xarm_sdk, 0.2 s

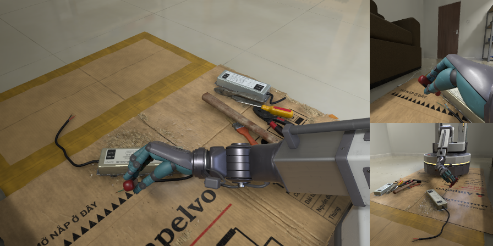R 665 241 142, 35 75 -56, 85 1 53, 18, tips 8 25 127, 21 59 122, 9 57 123, -13 52 118, -28 57 108. Camera 325 434 655, 51 -53 -68, -72 -69 0
arm.set_servo_cartesian([664.9, 241.1, 142.5, 136.7, -39.2, 121.1])
arm.set_gripper_position(165)
arm.move_thumb(8.4, 24.9, 127.4)
arm.move_index(21.1, 58.9, 122.1)
arm.move_middle(8.6, 57.0, 123.1)
arm.move_ring(-12.6, 52.1, 118.2)
arm.move_little(-27.7, 57.1, 107.5)

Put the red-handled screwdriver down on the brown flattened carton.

arm.set_servo_cartesian([670.6, 236.7, 148.7, 137.5, -42.0, 120.1])
arm.set_gripper_position(29)
arm.move_thumb(7.6, 39.7, 124.9)
arm.move_middle(5.7, 46.9, 119.0)
arm.move_ring(-12.2, 50.4, 117.3)
arm.move_little(-27.7, 57.3, 107.4)
